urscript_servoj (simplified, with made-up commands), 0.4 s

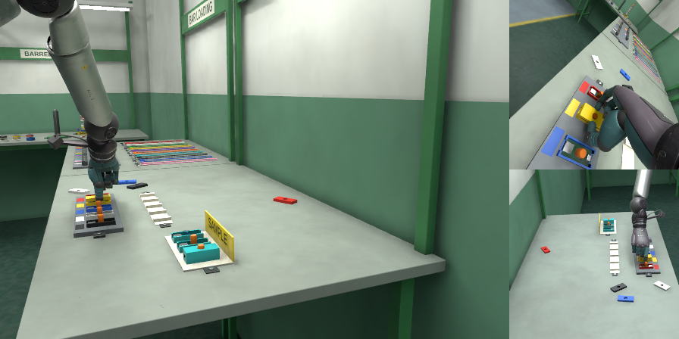R joints -4 68 49 106 -29 16 -61, 296 371 19, 0 -1 -100, -43 90 0, 13, tips 18 27 107, 17 66 108, 6 45 63, -10 43 56, -22 42 51. Torso joints 745. Base. Camera 759 -671 302, -5 98 -19, 100 5 -1
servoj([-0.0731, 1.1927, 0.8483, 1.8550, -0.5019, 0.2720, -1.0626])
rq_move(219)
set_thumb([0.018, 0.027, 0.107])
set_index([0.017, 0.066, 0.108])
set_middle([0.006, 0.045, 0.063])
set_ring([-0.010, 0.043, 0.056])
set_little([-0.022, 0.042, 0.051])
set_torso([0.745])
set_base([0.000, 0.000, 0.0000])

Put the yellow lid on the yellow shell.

servoj([-0.0760, 1.1952, 0.8444, 1.8551, -0.5031, 0.2670, -1.0624])
rq_move(227)
set_thumb([0.019, 0.027, 0.106])
set_index([0.017, 0.065, 0.108])
set_ring([-0.011, 0.043, 0.056])
set_little([-0.021, 0.041, 0.052])
